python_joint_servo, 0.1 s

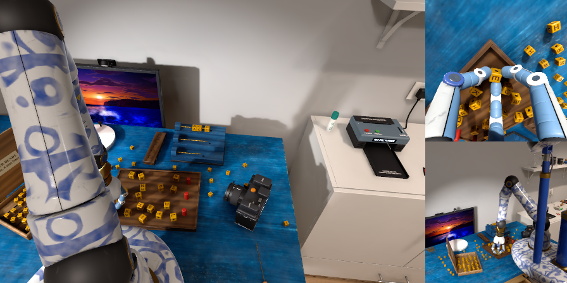R joints -28 35 -1 138 34 3 -25, 343 146 36, 6 5 -100, 95 30 8, 18, tips 0 -17 146, 15 9 147, -14 8 146. Torso joints 589. Base. Camera -78 -167 731, 73 3 -68, 7 -100 3
arm.servo_j([-0.486, 0.614, -0.023, 2.409, 0.596, 0.049, -0.434])
arm.gripper.move(0.018)
arm.move_thumb(0.000, -0.017, 0.146)
arm.move_index(0.015, 0.009, 0.147)
arm.move_middle(-0.014, 0.008, 0.146)
torso.move(0.589)
base.move(0.000, 0.000, 0.000)

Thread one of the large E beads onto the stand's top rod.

arm.servo_j([-0.501, 0.599, -0.038, 2.412, 0.595, 0.063, -0.430])
arm.gripper.move(0.003)
arm.move_thumb(0.000, -0.013, 0.145)
arm.move_index(0.010, 0.006, 0.144)
arm.move_middle(-0.009, 0.005, 0.144)
